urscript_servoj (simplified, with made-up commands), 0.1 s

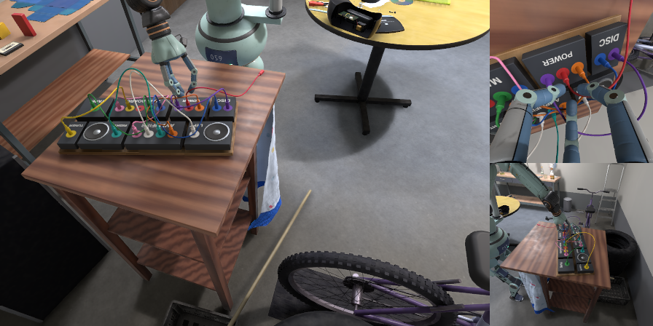R joints 1 20 101 33 39 -84, 537 75 973, 26 33 -90, 46 78 42, 21, tips 0 -19 146, 16 9 147, -16 10 147. Torso joints 244. Base. Camera 1146 456 1478, -60 -21 -77, -27 96 -5
servoj([0.0180, 0.3461, 1.7670, 0.5793, 0.6736, -1.4678])
rq_move(216)
set_thumb([0.000, -0.019, 0.146])
set_index([0.016, 0.009, 0.147])
set_middle([-0.016, 0.010, 0.147])
set_torso([0.244])
set_base([0.000, 0.000, 0.0000])

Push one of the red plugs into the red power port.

servoj([0.0112, 0.3334, 1.7562, 0.5378, 0.6915, -1.3944])
rq_move(217)
set_index([0.017, 0.010, 0.146])
set_middle([-0.016, 0.009, 0.147])
set_base([0.000, 0.000, -0.0006])
